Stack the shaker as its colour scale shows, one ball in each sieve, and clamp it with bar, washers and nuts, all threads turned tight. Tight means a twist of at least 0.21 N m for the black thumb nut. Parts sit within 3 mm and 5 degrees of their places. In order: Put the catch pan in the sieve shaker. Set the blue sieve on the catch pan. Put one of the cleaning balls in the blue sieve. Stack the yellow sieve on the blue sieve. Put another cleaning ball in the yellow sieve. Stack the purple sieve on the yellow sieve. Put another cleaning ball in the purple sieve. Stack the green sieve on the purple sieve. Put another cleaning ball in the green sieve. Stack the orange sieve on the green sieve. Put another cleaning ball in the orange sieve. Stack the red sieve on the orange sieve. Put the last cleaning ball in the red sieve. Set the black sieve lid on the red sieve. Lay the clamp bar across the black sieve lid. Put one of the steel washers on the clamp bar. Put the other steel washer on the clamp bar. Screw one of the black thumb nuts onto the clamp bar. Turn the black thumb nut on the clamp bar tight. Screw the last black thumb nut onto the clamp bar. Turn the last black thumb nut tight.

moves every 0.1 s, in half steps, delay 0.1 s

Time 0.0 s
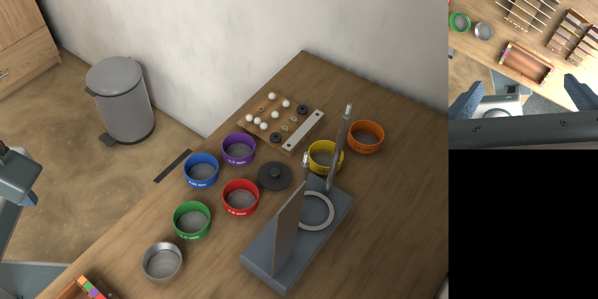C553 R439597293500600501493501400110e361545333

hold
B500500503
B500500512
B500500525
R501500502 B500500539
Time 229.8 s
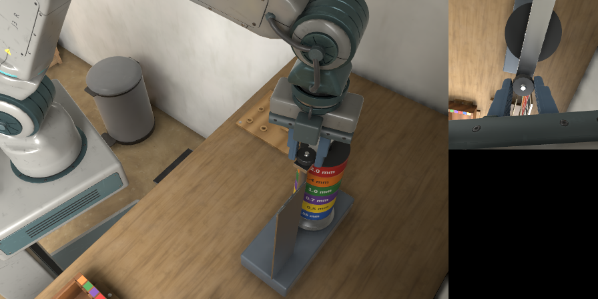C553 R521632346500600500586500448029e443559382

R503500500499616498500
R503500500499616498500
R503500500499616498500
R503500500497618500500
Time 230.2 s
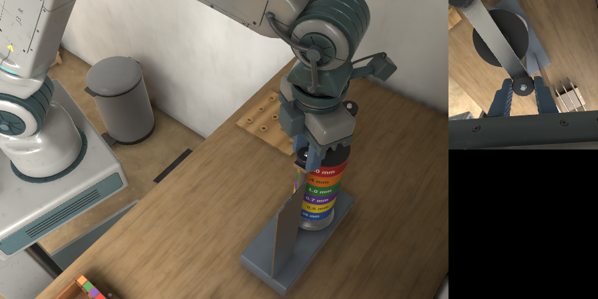C553 R521632346500600501520501402029e444560385

R502500499497618500500
R502500499497616500500e513508530
R502502499497616500500
R502502499497616500500
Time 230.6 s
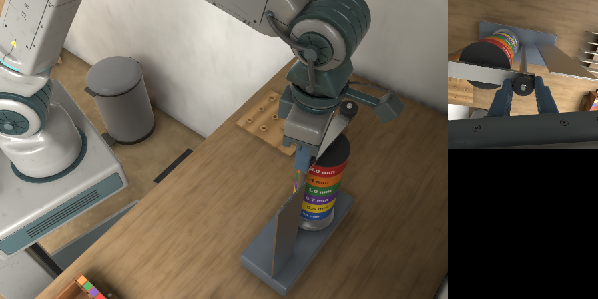C553 R521632346500600501440500420029e447561391

R502502499497616500500
R502502499498616501500
R502502499498616501500
R502502499498616501500
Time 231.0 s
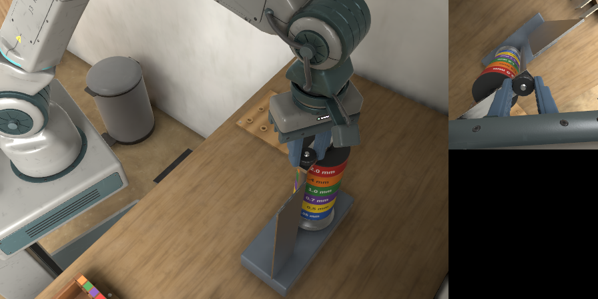C553 R521632346500600500400500491029e450564395

R500502500498618501500
R500502500498618501500e522522531
R500502500498616501500
R500502500498616501500
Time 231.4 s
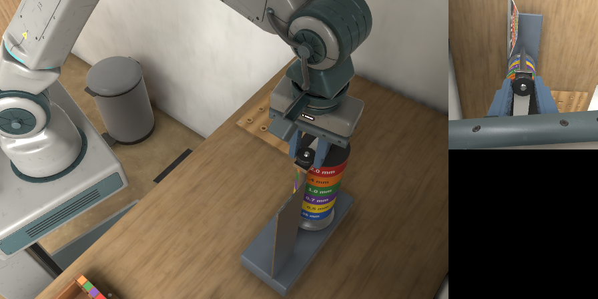C553 R521632346500600500427500568029e454568401

R500502500498616501500
R500502500498614501500
R500502500498614501500e525532529
R500502500497616500500
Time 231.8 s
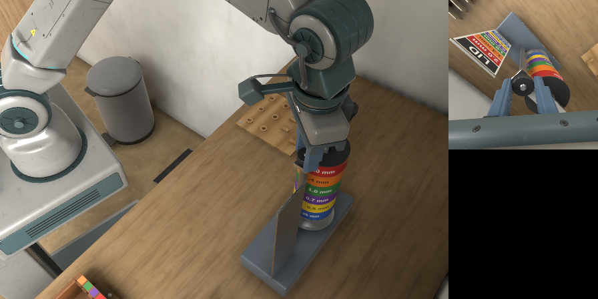C553 R521632346500600501501499600029e458573406

R500502500497608500500
R500502500498568501500
R500502500498526501500
hold
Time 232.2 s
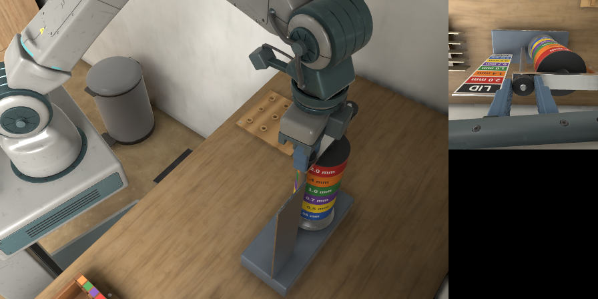C553 R521632345500600500559499581029e461576409

hold
R500502500498500501517
hold
hold
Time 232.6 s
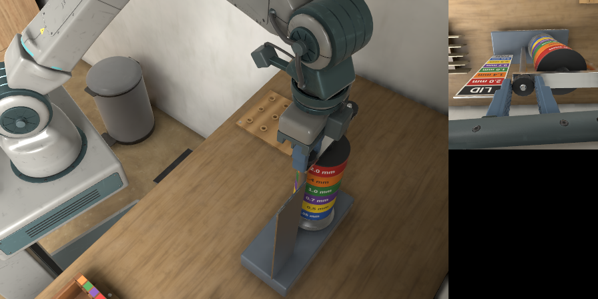C553 R521632346500600500559500581046e461577409

R500500500500500500500
R500500500500492500500
R500500500500454500500
R500498500500412500500
